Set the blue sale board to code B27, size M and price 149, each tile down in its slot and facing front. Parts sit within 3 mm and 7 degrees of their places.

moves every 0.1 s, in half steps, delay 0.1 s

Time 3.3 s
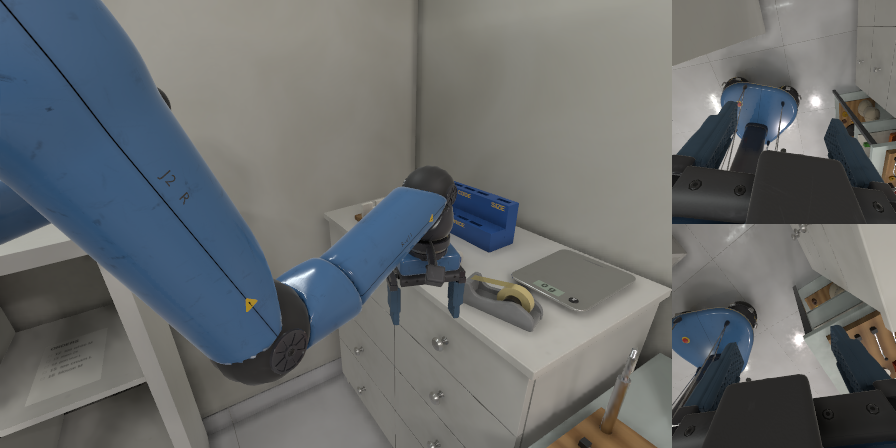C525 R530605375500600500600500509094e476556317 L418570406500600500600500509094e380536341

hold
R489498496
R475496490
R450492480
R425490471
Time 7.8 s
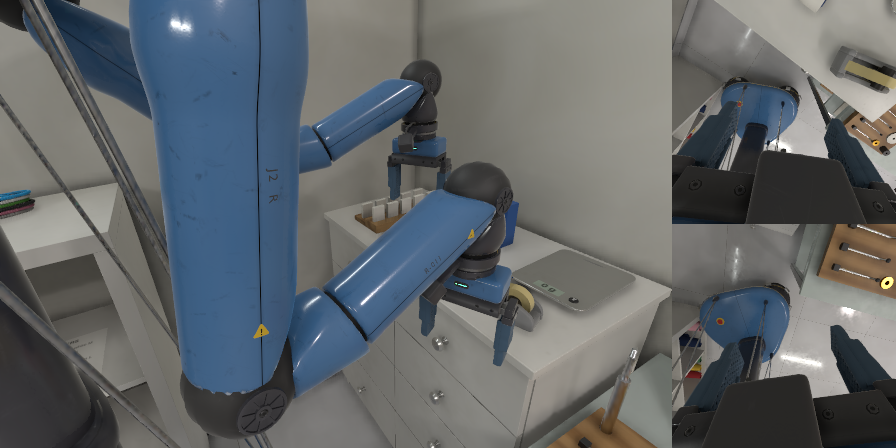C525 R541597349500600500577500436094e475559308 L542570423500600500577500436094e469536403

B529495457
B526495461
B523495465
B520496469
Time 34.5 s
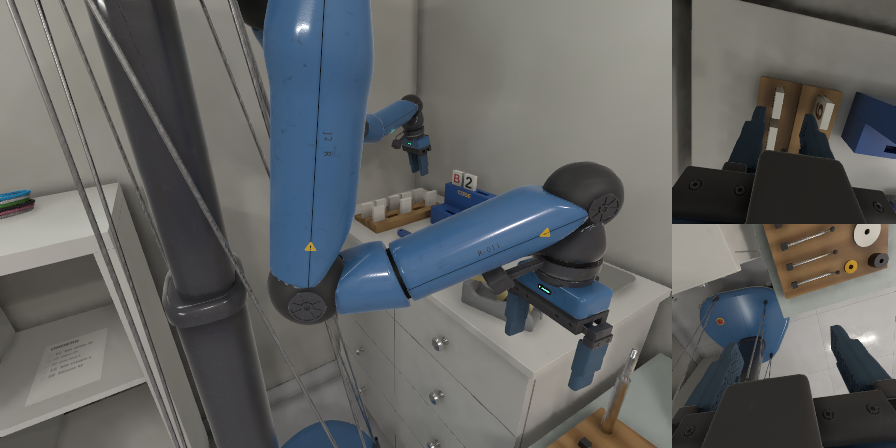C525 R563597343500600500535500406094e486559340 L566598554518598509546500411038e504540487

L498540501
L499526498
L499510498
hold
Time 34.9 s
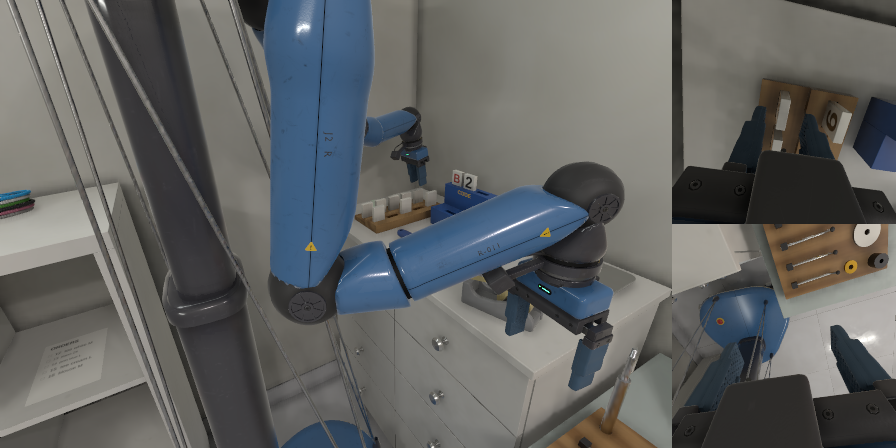C525 R563597343500600500535500406094e486559340 L565606555518598509546500411038e504540488

L500500500
hold
hold
L500510500
L500522500
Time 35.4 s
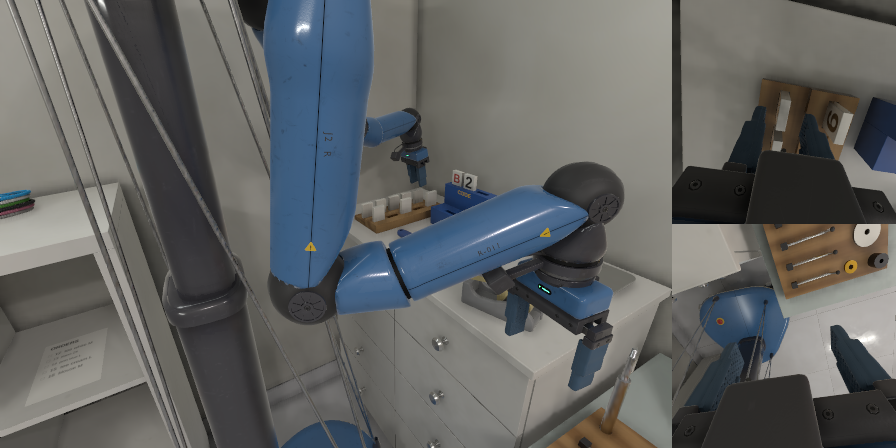C525 R563597343500600500535500406094e486559340 L565606555518598509546500411038e505539488

L500530500
L500534500
L500532500
L500526500500500500462
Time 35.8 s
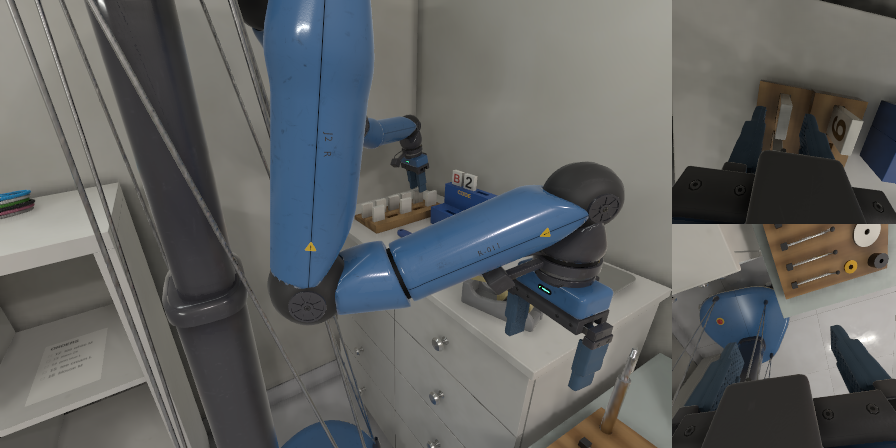C525 R563597343500600500535500406094e486559340 L565613555518598509546500411038e506538489

L499514498
hold
hold
hold
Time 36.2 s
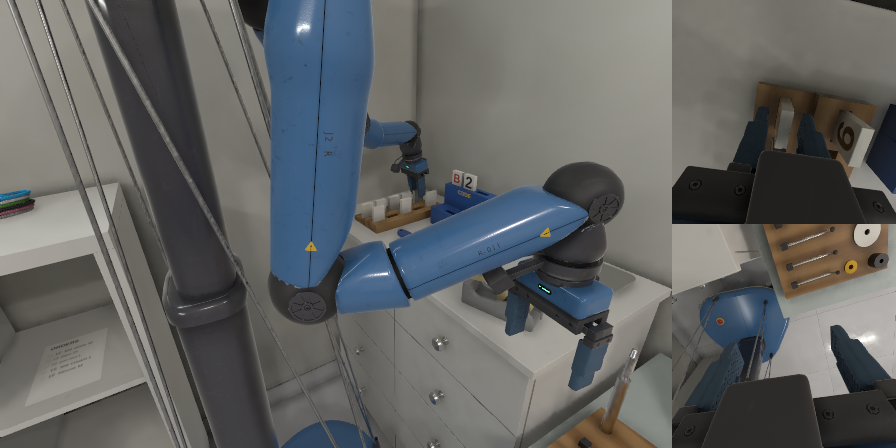C525 R563597343500600500535500406094e486559340 L565616555518598509546500411019e506537489

hold
L500498500
L500484500
L500466500
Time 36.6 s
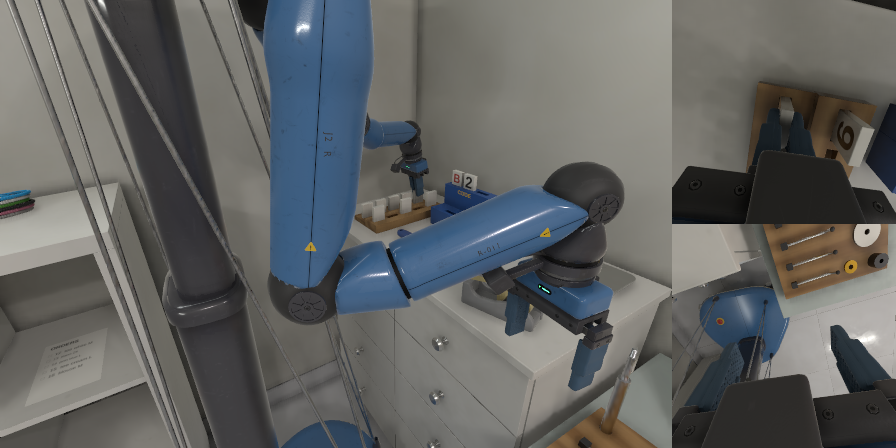C525 R563597343500600500535500406094e486559340 L565615555518598509546500411011e506538489

L502440499
L502416493
L505406481
L511412469498498501500
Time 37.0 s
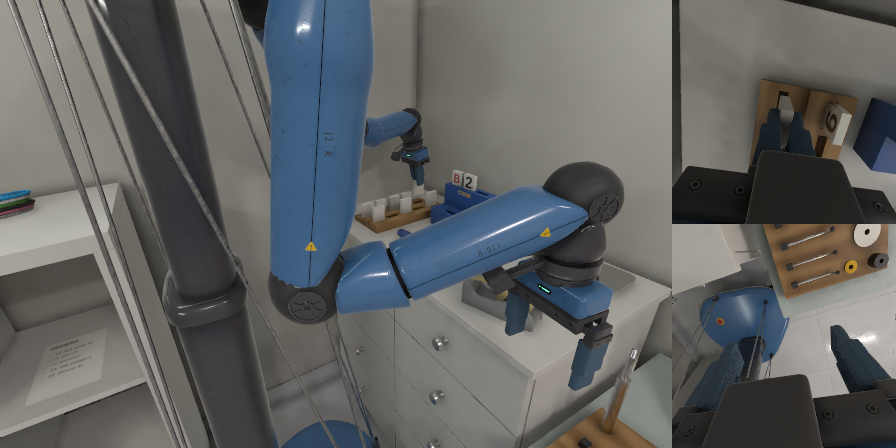C525 R563597343500600500535500406094e486559340 L566601554518598509546500411011e504541486

L517432459498488501500
L519456453500474500500
L517476454500456500500
L517486457500444500500
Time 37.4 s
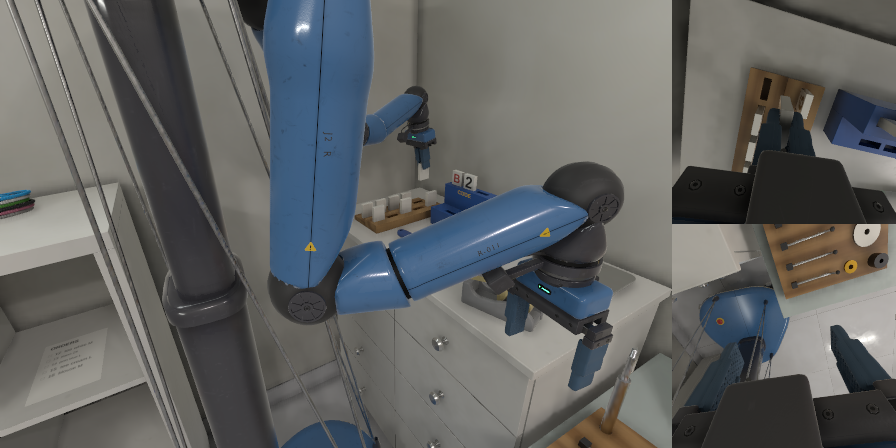C525 R563597343500600500535500406094e486559340 L569588546517598511555500416011e505543482

L522488443500440500500
L527486424500440500500
L530488414499440498500
L531488413499440498500
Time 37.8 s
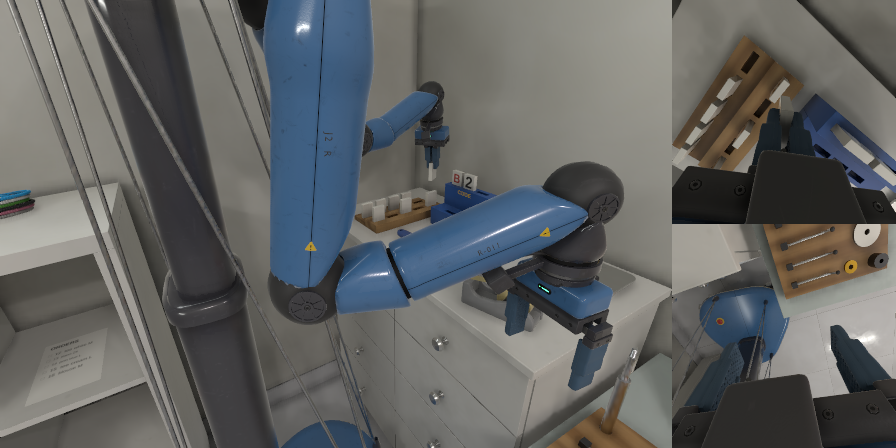C525 R563597343500600500535500406094e486559340 L573585533510598517585500448011e507546473

L531488413498440501500
L531486416498440501500
L529488422499440498500
L525490430499440498500
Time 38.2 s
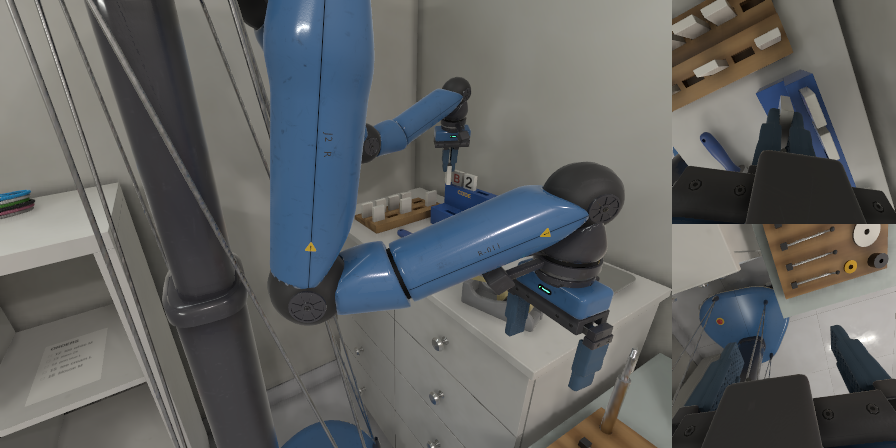C525 R563597342500600500535500406094e486559340 L581582511500598520600500497011e513546464

L519490443500440500500
L521492451500442500500
L538492451499460498500
L555490453500480500500
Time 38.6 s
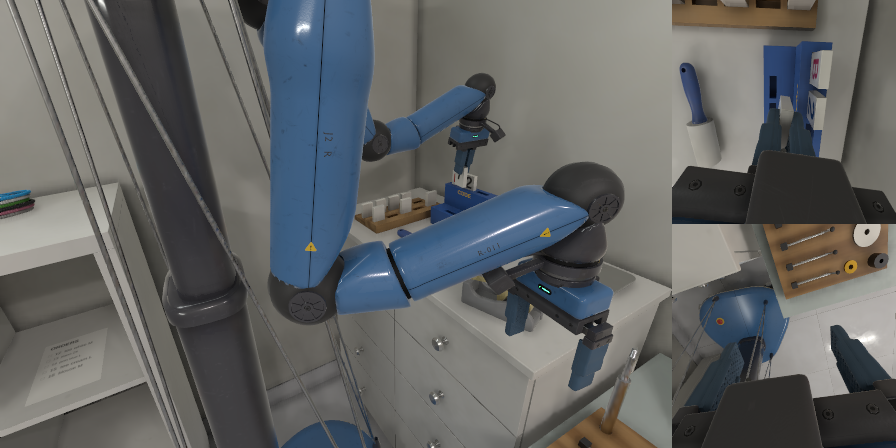C525 R563597343500600500535500406094e486559340 L586580499492598519592500540011e519542460

L560496479500492500500
L555506506
L535516513
L515520509
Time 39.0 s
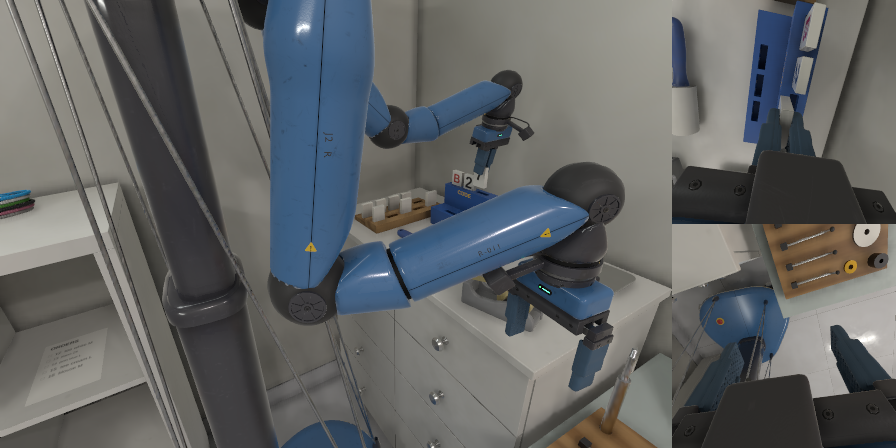C525 R564597342500600500535500406094e486559340 L597580495490598518589500545011e527536461

L501514504
hold
hold
hold
